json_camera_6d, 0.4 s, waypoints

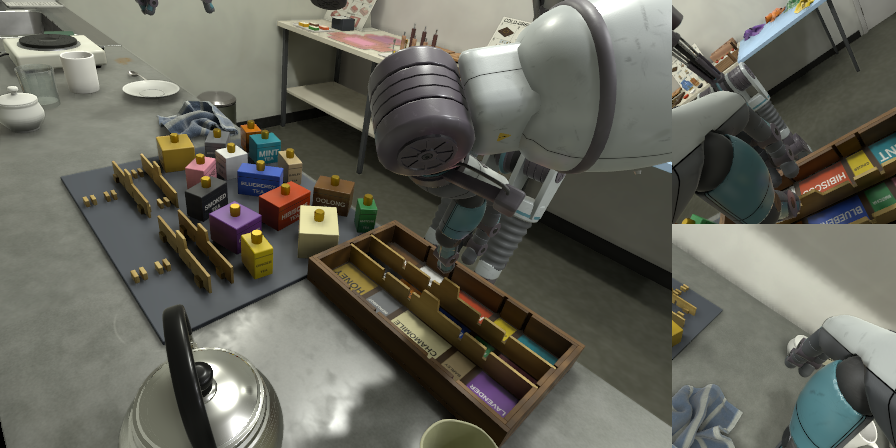R -358 -499 975, -10 82 56, -76 30 -57, 119, tips 21 -14 152, 30 130 154, 6 130 155. L 157 39 560, -5 77 64, -72 41 -56, 14, tips 21 -41 153, 34 -75 155, 9 -75 155. Base. Camera 1339, 10 -82 -56
{"right": {"position": [-0.358, -0.499, 0.975], "rotation": [0.641, 0.487, -0.593, -0.761, 0.302, -0.575], "gripper": 0.119, "thumb": [0.021, -0.014, 0.152], "index": [0.030, 0.130, 0.154], "middle": [0.006, 0.130, 0.155]}, "left": {"position": [0.157, 0.039, 0.560], "rotation": [0.691, 0.489, -0.532, -0.721, 0.411, -0.558], "gripper": 0.014, "thumb": [0.021, -0.041, 0.153], "index": [0.034, -0.075, 0.155], "middle": [0.009, -0.075, 0.155]}, "base": [0.000, 0.000, 0.000]}

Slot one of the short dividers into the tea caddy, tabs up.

{"right": {"position": [-0.358, -0.499, 0.974], "rotation": [0.641, 0.487, -0.593, -0.761, 0.302, -0.575], "gripper": 0.119, "thumb": [0.021, -0.014, 0.152], "index": [0.030, 0.130, 0.154], "middle": [0.006, 0.130, 0.155]}, "left": {"position": [0.117, 0.019, 0.555], "rotation": [0.881, 0.357, -0.312, -0.467, 0.544, -0.697], "gripper": 0.014, "thumb": [0.022, -0.040, 0.153], "index": [0.034, -0.074, 0.155], "middle": [0.009, -0.075, 0.155]}, "base": [0.000, 0.000, 0.000]}
